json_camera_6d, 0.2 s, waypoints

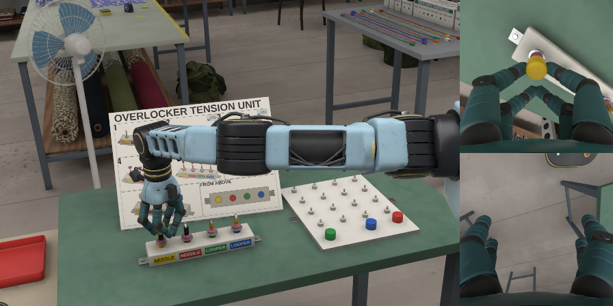R 854 -81 1221, 5 91 42, -100 4 5, 112, tips 19 -66 131, 19 66 131, -19 66 131, -19 -66 131. L -146 170 1264, 6 91 42, 66 -35 67, 17, tips 19 17 130, 19 -17 131, -19 -5 130, -19 5 130. Base. Camera 770, -5 -90 -42
{"right": {"position": [0.854, -0.081, 1.221], "rotation": [-0.027, 0.423, -0.906, -0.998, 0.038, 0.047], "gripper": 0.112, "thumb": [0.019, -0.066, 0.131], "index": [0.019, 0.066, 0.131], "middle": [-0.019, 0.066, 0.131], "ring": [-0.019, -0.066, 0.131]}, "left": {"position": [-0.146, 0.170, 1.264], "rotation": [-0.751, -0.237, 0.616, 0.658, -0.353, 0.665], "gripper": 0.017, "thumb": [0.019, 0.017, 0.130], "index": [0.019, -0.017, 0.131], "middle": [-0.019, -0.005, 0.130], "ring": [-0.019, 0.005, 0.130]}, "base": [0.000, 0.000, 0.000]}

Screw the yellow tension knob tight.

{"right": {"position": [0.854, -0.081, 1.221], "rotation": [-0.027, 0.424, -0.905, -0.998, 0.037, 0.047], "gripper": 0.112, "thumb": [0.019, -0.066, 0.131], "index": [0.019, 0.066, 0.131], "middle": [-0.019, 0.066, 0.131], "ring": [-0.019, -0.066, 0.131]}, "left": {"position": [-0.148, 0.171, 1.262], "rotation": [-0.598, -0.312, 0.738, 0.800, -0.293, 0.524], "gripper": 0.003, "thumb": [0.019, -0.004, 0.121], "index": [0.019, 0.016, 0.112], "middle": [-0.019, 0.025, 0.108], "ring": [-0.019, -0.026, 0.108]}, "base": [0.000, 0.000, 0.000]}
